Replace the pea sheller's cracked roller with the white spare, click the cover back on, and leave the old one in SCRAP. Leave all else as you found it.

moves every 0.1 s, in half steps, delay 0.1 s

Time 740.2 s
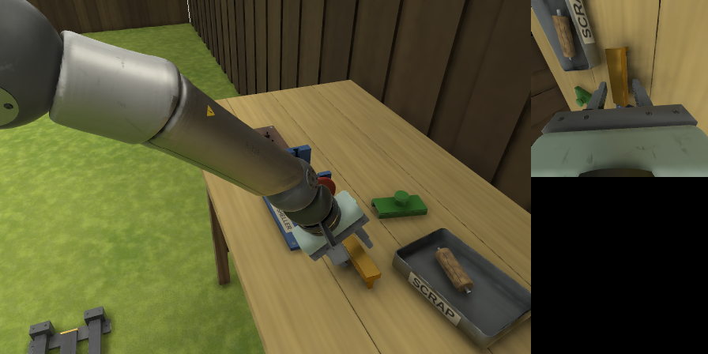C537 R540630367554582519422557473046e451523318

hold
R502500499500500500460
R502500499500500500460
R500500500500500500468
hold
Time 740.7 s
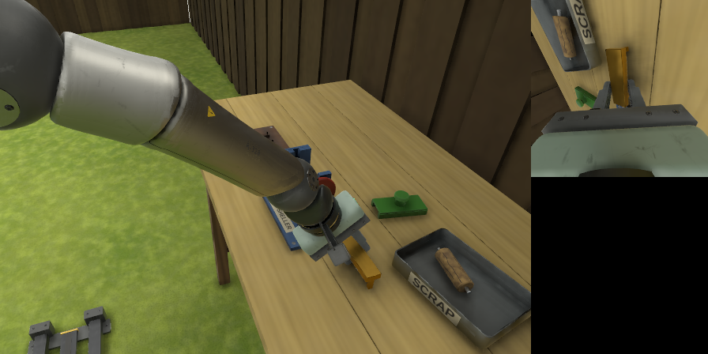C537 R541629367554582519423557473030e451523318

R500490500
R500468500
R501438508
R503410523e483474477
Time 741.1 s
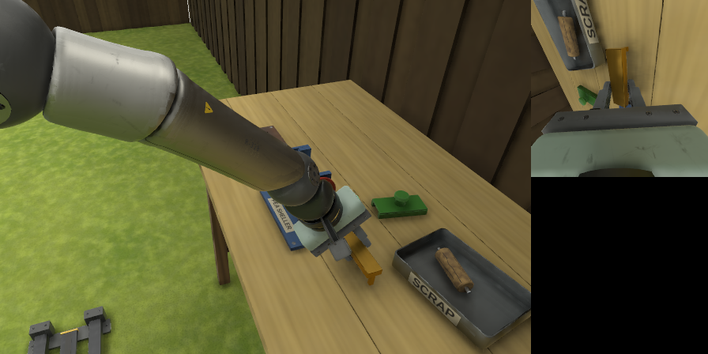C537 R541623367554582519422557473030e449521315

R506398539e483476486
R504402553e486480504
R496412570e488482523
R485424579e488484536
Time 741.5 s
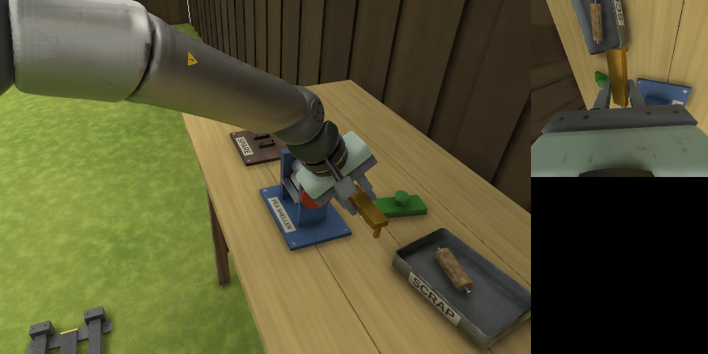C537 R541602379554582519422557473030e446516315

R471436583
R454448584
R436466579
R421488568
